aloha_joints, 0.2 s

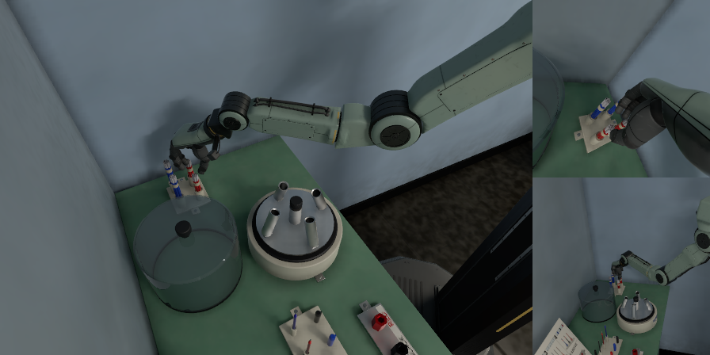R joints -4 35 58 -9 -51 13, 831 41 956, 10 -1 -99, 99 -11 10, 35, tips 20 29 149, 31 83 150, 8 84 150, -13 48 80. Torso joints 792. Base. Camera 448 626 1669, 18 -63 -76, -97 -26 -2
[-0.062, 0.604, 1.014, -0.149, -0.883, 0.219, 0.30, 0.020, 0.029, 0.149, 0.031, 0.083, 0.150, 0.008, 0.084, 0.150, -0.013, 0.048, 0.080, 0.792, 0.000, 0.000, 0.000]

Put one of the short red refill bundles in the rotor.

[-0.063, 0.599, 1.014, -0.153, -0.871, 0.222, 0.31, 0.020, 0.029, 0.149, 0.031, 0.083, 0.150, 0.008, 0.084, 0.150, -0.013, 0.048, 0.081, 0.792, 0.000, 0.000, 0.000]
